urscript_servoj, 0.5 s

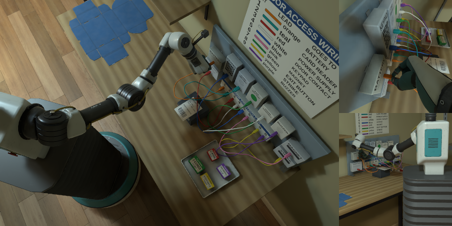R joints 50 27 54 -16 -94 131, 550 -601 163, 53 -24 -81, -72 -64 -28, 0, tips 14 42 123, 18 58 126, 7 45 62, -10 42 56, -22 42 51. Torso joints 387. Base. Camera -108 -664 1216, 33 15 -93, 29 -95 -5
servoj([0.8655, 0.4794, 0.9456, -0.2741, -1.6389, 2.2879])
rq_move(255)
set_thumb([0.014, 0.042, 0.123])
set_index([0.018, 0.058, 0.126])
set_middle([0.007, 0.045, 0.062])
set_ring([-0.010, 0.042, 0.056])
set_little([-0.022, 0.042, 0.051])
set_torso([0.387])
set_base([0.000, 0.000, 0.0000])

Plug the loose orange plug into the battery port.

servoj([0.8127, 0.4903, 1.0280, -0.2494, -1.6463, 2.2782])
set_thumb([0.016, 0.052, 0.120])
set_index([0.019, 0.042, 0.120])
set_ring([-0.010, 0.043, 0.056])
set_little([-0.021, 0.041, 0.052])
set_base([0.000, 0.000, 0.0001])
